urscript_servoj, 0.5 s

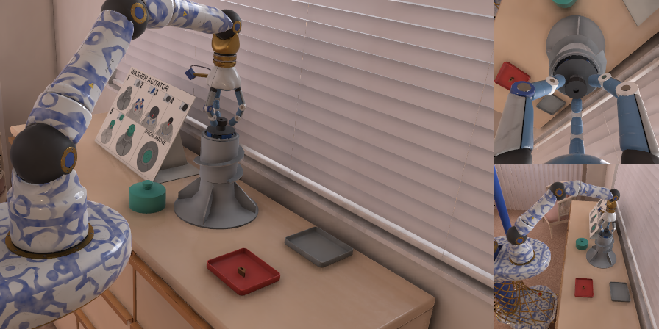R joints -33 45 -25 62 18 76 -2, 604 203 270, 1 1 -100, 97 22 1, 40, tips 0 -28 146, 24 14 147, -24 14 146. Torso joints 534. Base. Camera -245 -929 741, 59 71 -39, 78 -62 7
servoj([-0.5828, 0.7854, -0.4433, 1.0766, 0.3224, 1.3338, -0.0436])
rq_move(183)
set_thumb([0.000, -0.028, 0.146])
set_index([0.024, 0.014, 0.147])
set_middle([-0.024, 0.014, 0.146])
set_torso([0.534])
set_base([0.000, 0.000, 0.0000])

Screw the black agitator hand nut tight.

servoj([-0.4676, 0.7609, -0.2159, 1.0664, 0.1552, 1.3246, -1.1119])
rq_move(182)
set_middle([-0.024, 0.014, 0.147])
set_base([0.000, 0.000, 0.0001])
